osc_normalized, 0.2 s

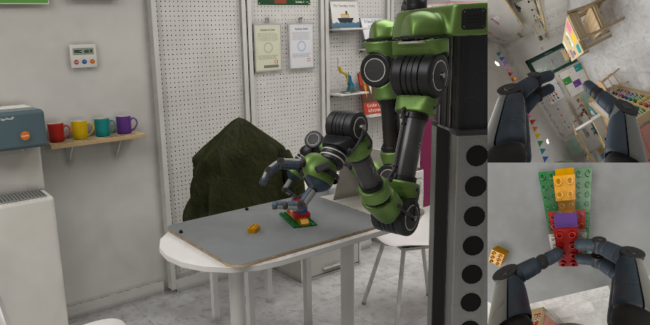R 370 -382 831, 3 -2 -100, -96 -28 -2, 15, tips 0 -16 129, 12 16 130, -12 16 130. L 490 552 1112, 91 28 -29, -39 38 -84, 43, tips 0 30 145, 12 -29 146, -12 -29 146. Base. Camera 512 1730 1422, 3 -98 -20, -100 -2 -4

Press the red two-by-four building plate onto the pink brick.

[-0.001, 0.001, -0.030, 0.000, 0.000, 0.000, 1.00, 0.000, 0.000, 0.000, 0.000, 0.000, 0.000, 0.000, 0.000, 0.000, -0.002, 0.002, 0.000, 0.000, 0.000, 0.000, 0.32, 0.000, 0.000, 0.000, 0.000, 0.000, 0.000, 0.000, 0.000, 0.000, 0.000, 0.000, 0.000]
